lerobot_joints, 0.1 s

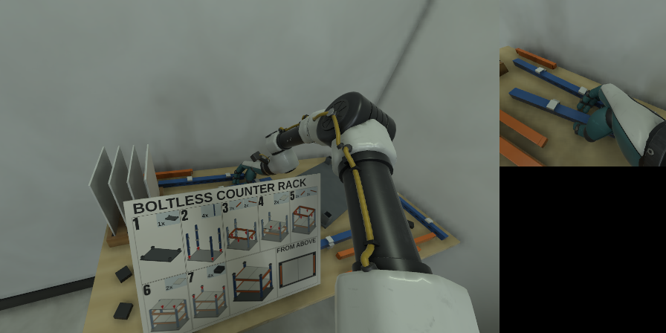R joints -45 132 69 -145 -26 -53, 575 -474 25, 12 43 -89, 96 -27 0, 27, tips 15 26 124, 24 68 125, 6 67 125, -10 40 66, -22 39 60. Torso joints 184. Base. Head -42 28. Camera 161 -67 547, 54 -59 -59, -66 -74 13
{"j1.pos": -45.5, "j2.pos": 131.9, "j3.pos": 68.9, "j4.pos": -145.1, "j5.pos": -26.2, "j6.pos": -52.6, "grip.pos": 28, "thumb_x.pos": 14.8, "thumb_y.pos": 25.9, "thumb_z.pos": 124.1, "index_x.pos": 23.9, "index_y.pos": 67.6, "index_z.pos": 125.4, "middle_x.pos": 6.0, "middle_y.pos": 67.4, "middle_z.pos": 125.0, "ring_x.pos": -10.1, "ring_y.pos": 39.9, "ring_z.pos": 66.3, "little_x.pos": -21.5, "little_y.pos": 39.2, "little_z.pos": 59.5, "t1.pos": 184.0, "forward.pos": 0.0, "left.pos": 0.0, "turn_left.pos": 0.0, "pan.pos": -42.4, "tilt.pos": 27.9}

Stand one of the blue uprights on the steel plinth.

{"j1.pos": -47.3, "j2.pos": 132.1, "j3.pos": 67.8, "j4.pos": -142.3, "j5.pos": -26.8, "j6.pos": -54.8, "grip.pos": 28, "thumb_x.pos": 14.7, "thumb_y.pos": 26.2, "thumb_z.pos": 124.2, "index_x.pos": 23.3, "index_y.pos": 67.7, "index_z.pos": 125.1, "middle_x.pos": 5.9, "middle_y.pos": 67.6, "middle_z.pos": 125.0, "ring_x.pos": -10.1, "ring_y.pos": 39.9, "ring_z.pos": 66.3, "little_x.pos": -21.2, "little_y.pos": 39.3, "little_z.pos": 59.6, "t1.pos": 184.0, "forward.pos": 0.0, "left.pos": 0.0, "turn_left.pos": 0.0, "pan.pos": -42.4, "tilt.pos": 27.9}
